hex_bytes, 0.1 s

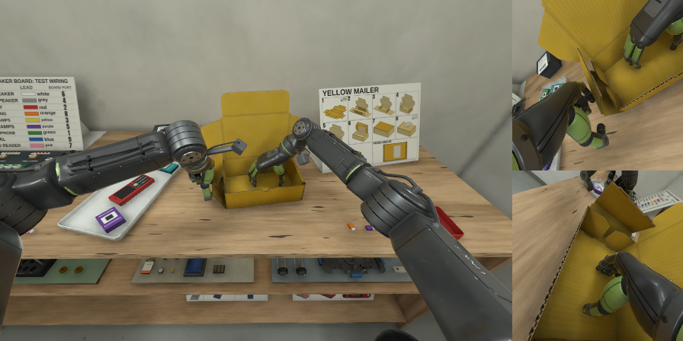R 38 464 506, -1 100 1, -100 -1 5, 74, tips 15 0 124, 21 89 125, 4 90 125, -12 91 122, -27 92 108. L -130 402 406, 2 99 -13, 15 -14 -98, 30, tips 16 -16 107, 16 -78 106, 6 -44 74, -10 -40 66, -21 -39 59. Base. Head 0 39. Camera 480, 0 63 78, 100 0 0

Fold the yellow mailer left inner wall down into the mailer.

800800800800800800424800800800800800800800800800800800800800800800800800800800800800B1D800800800800800800800800800800800800800800800800800800800800
